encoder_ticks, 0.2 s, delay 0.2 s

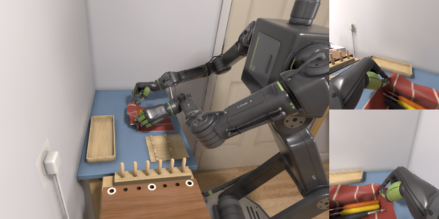R joints 10 50 -31 98 7 -18 84, 546 -269 51, 47 50 -73, 88 -32 35, 0, tips 15 39 123, 17 52 124, 7 45 63, -10 43 56, -22 42 51. L joints 47 -8 -93 72 -20 -99 149, 512 -103 51, 71 -22 -66, -54 -78 -32, 0, tips 15 -38 125, 16 -52 126, 6 -45 63, -10 -43 56, -22 -42 51. Torso joints 433. Base. Camera 423 676 565, -3 -86 -50, -100 -1 7
2166,2616,1694,3160,2124,1839,3009,0,15,39,123,17,52,124,7,45,63,-10,43,56,-22,42,51,2583,1954,986,2862,1820,927,3747,0,15,-38,125,16,-52,126,6,-45,63,-10,-43,56,-22,-42,51,433,0,0,2048

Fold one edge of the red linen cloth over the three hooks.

1990,2461,1913,3134,1947,2042,2982,0,16,46,121,18,45,121,7,45,63,-10,43,56,-22,42,51,2497,1930,968,2797,1613,910,3788,0,16,-55,120,18,-39,121,7,-45,63,-11,-43,56,-21,-41,52,433,0,0,2048
